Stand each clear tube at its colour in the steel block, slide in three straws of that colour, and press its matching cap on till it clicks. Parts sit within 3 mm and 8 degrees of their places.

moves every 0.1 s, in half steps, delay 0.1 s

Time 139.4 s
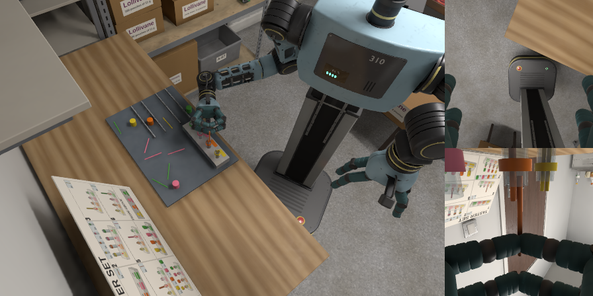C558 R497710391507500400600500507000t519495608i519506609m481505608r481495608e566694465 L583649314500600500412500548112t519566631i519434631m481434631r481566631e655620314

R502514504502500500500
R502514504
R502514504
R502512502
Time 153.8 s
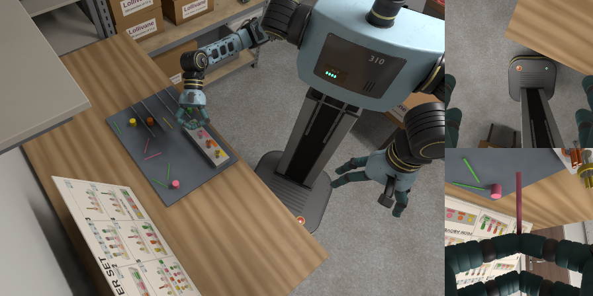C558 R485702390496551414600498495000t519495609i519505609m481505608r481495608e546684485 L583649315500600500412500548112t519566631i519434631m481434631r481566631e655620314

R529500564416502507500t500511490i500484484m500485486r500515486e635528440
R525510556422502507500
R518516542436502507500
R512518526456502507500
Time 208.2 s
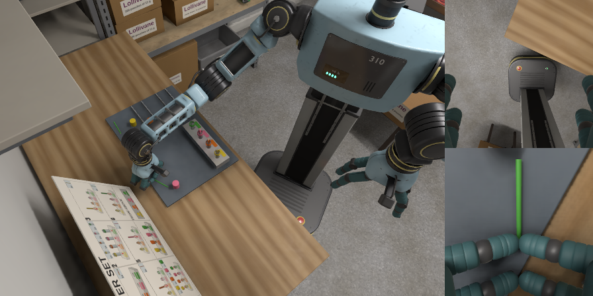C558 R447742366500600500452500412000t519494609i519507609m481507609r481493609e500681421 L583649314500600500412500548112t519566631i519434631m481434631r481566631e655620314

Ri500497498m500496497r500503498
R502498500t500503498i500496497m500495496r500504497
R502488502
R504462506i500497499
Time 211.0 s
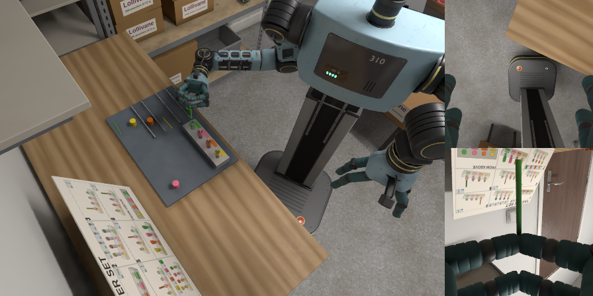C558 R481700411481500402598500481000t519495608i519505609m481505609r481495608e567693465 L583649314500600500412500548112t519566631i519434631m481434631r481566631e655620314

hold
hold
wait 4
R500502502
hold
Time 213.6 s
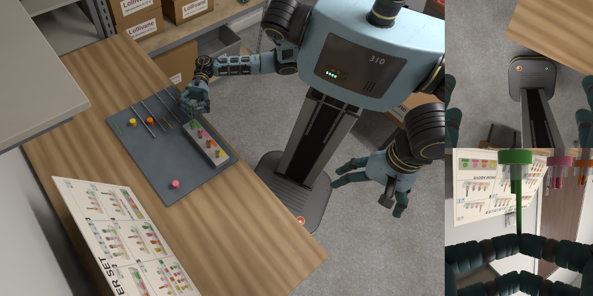C558 R481709411482500402598500482000t519495608i519505609m481505609r481495608e567694464 L583649314500600500412500548112t519566631i519434631m481434631r481566631e655620314

R502514502
R504514502
R504514502
R502514502
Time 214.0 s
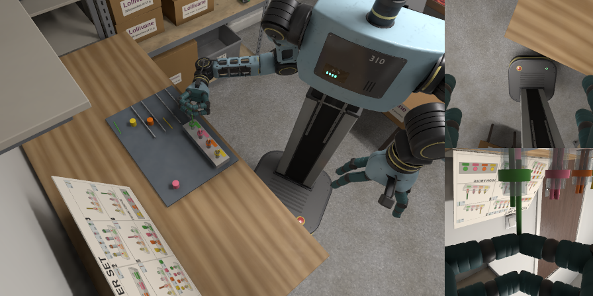C558 R482711411482500402598500482000t519495608i519505609m481505609r481495608e566694463 L583649314500600500412500548112t519566631i519434631m481434631r481566631e655620314

R502514502
R502512502
R502512502
R502510502
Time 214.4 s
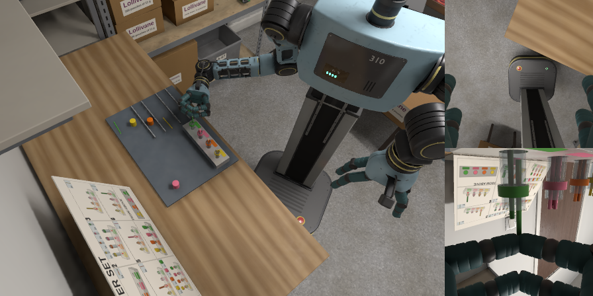C558 R482714411482500402598500482000t519495608i519505609m481505609r481495608e566695463 L583649314500600500412500548112t519566631i519434631m481434631r481566631e655620314

hold
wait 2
Rt500509493i500486486m500486487r500513488
Rt500504497i500493494m500493495r500507495
Rt500499500i500501500m500501500r500499500
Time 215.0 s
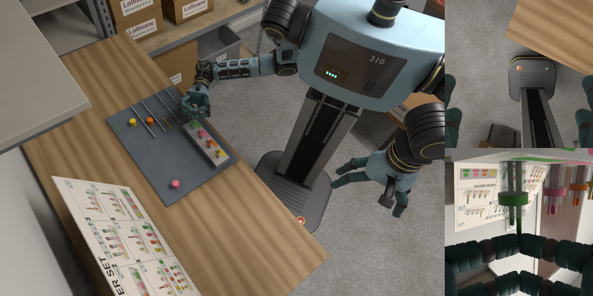C558 R482714411482500402598500482000t519495609i519505609m481505609r481495608e566695463 L583649314500600500412500548112t519566631i519434631m481434631r481566631e655620314

Rt500497500i500503500m500503500r500497500
Rt500495500i500505500m500504500r500496500
Rt500490500i500510500m500509499r500492499
Rm500508500r500493500
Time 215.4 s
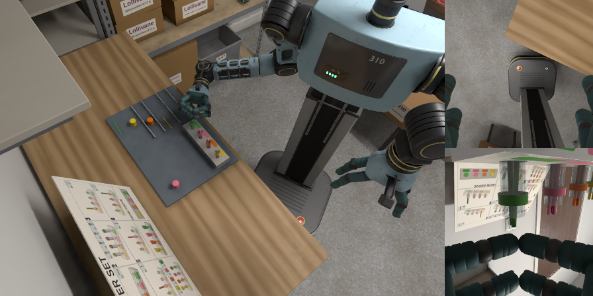C558 R482714411482500402598500482003t519490609i519510609m481509609r481491608e566695463 L583649314500600500412500548112t519566631i519434631m481434631r481566631e655620314

Ri500506500
hold
Rr500498500
hold
R500496500t500500501r500499501
R500490500
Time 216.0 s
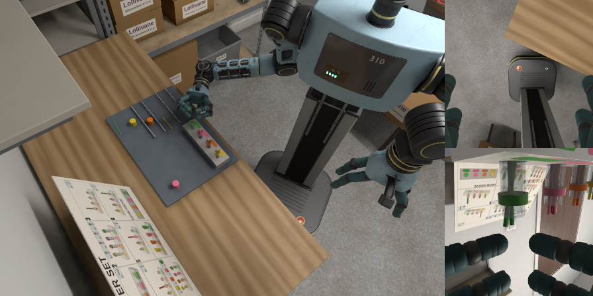C558 R482714411482500402598500482015t519484609i519516609m481515609r481485609e566695463 L583649314500600500412500548112t519566631i519434631m481434631r481566631e655620314

R502488500
R502490502
R502494502
hold
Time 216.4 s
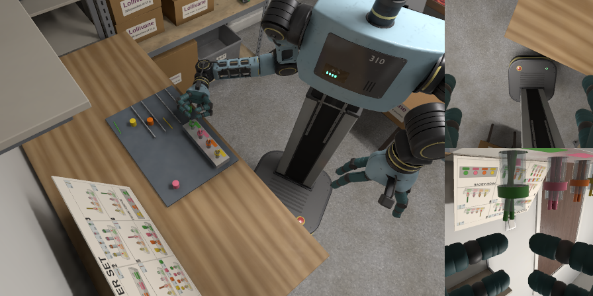C558 R482713411482500402598500482015t519484609i519516609m481516609r481484609e566694463 L583649314500600500412500548112t519566631i519434631m481434631r481566631e655620314

hold
R502490502502500500500
R502484500506500500500
R500484498524500496500e508490516
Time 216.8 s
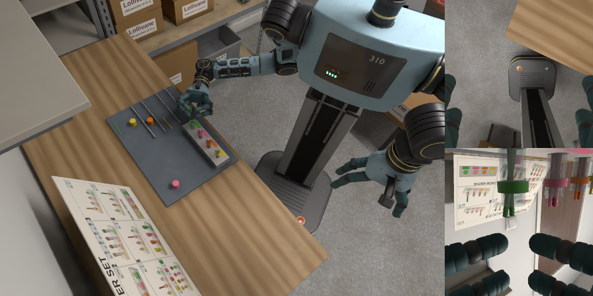C558 R482712411482501402598500482015t519484609i519516609m481516609r481484609e567694464 L583649314500600500412500548112t519566631i519434631m481434631r481566631e655620314

R498490496544500491500e506484532
R498496494566500487500
R498500492580500485500
R496502490588500485500e455464579
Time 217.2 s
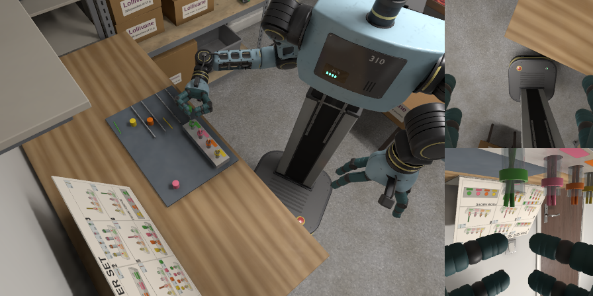C558 R482712410484534407598499482015t519484609i519516609m481516609r481484609e566690472 L583649314500600500412500548112t519566631i519434631m481434631r481566631e655620314

R496504490592500485500e425468573
R496504492592500485500e397476559
R496506494588502485500e374480543
R496506498576502487500
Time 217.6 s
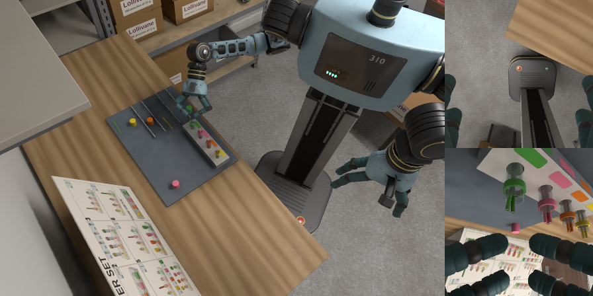C558 R481714409490577437599499483015t519484609i519516609m481516609r481484609e551686482 L583649314500600500412500548112t519566631i519434631m481434631r481566631e655620314

R496506500564502491500
R498504502546502493500
R500502502532502496500
R500500502
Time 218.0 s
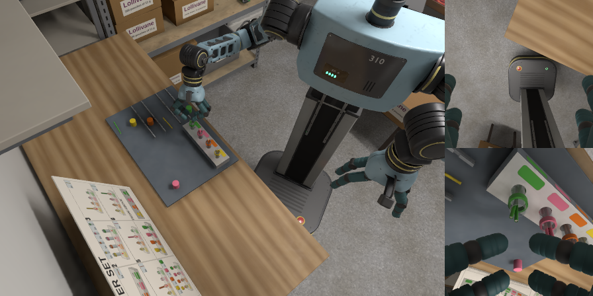C558 R481715409493593463598500482015t519484609i519516609m481516609r481484609e535684483 L583649314500600500412500548112t519566631i519434631m481434631r481566631e655620314

hold
hold
hold
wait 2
R502490500
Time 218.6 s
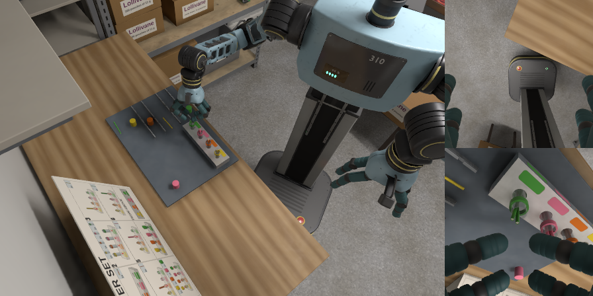C558 R480715409494594466598500481015t519484609i519516609m481516609r481484609e533683483 L583649314500600500412500548112t519566631i519434631m481434631r481566631e655620314

R500484500
R490476500502496502500
R472476500506492502500
R428480497514480504500
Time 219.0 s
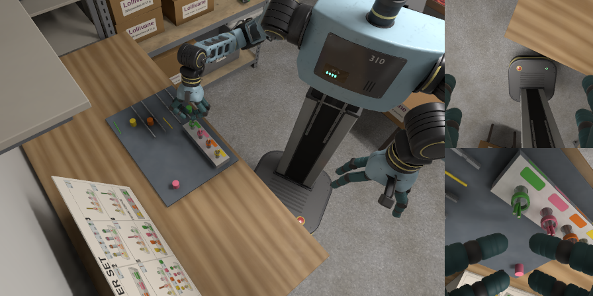C558 R479712409494594467599501483015t519484609i519516609m481516609r481484609e530683483 L583649314500600500412500548112t519566631i519434631m481434631r481566631e655620314

R384486493522470504500
R350494490526464506500
R336504490528462506500
R332516490526462506500
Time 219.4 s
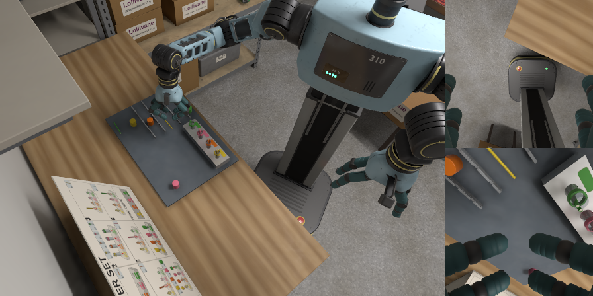C558 R457712407498598479600503503015t519484609i519516609m481516609r481484609e507675476 L583649314500600500412500548112t519566631i519434631m481434631r481566631e655620314

R336526492526462506500
R348536498522466506500e403432407
R362544504520472506500e431464393
R382556505518476504500
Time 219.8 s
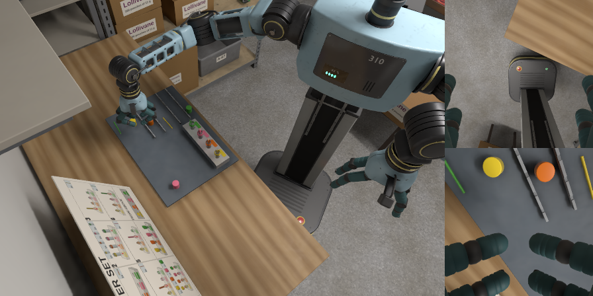C558 R431718406501600492597501524015t519484609i519516609m481516609r481484610e489663460 L583649314500600500412500548112t519566631i519434631m481434631r481566631e655620314

R404568503514478504500
R434572499510484504500
R460568496
R482554496504494506500
